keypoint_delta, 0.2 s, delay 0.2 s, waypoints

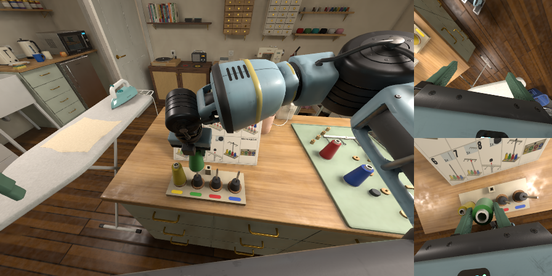R -39 346 314, 5 94 33, 99 -1 -13, 44. L -415 254 94, 0 100 0, -86 0 -51, 110. Base. Camera 565, 0 67 74, 100 0 0

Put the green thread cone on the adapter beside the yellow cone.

R499573497512500501493499504 L499500501502500499502499499 B500500500
